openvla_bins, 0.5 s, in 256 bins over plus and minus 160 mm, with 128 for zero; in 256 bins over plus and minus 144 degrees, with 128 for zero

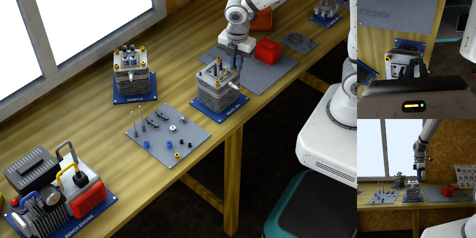R 188 -171 1624, 6 67 74, 84 36 -40, 12. Base. Camera 1247, -6 -67 -74

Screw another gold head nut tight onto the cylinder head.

128 128 128 131 158 161 63 128 128 128
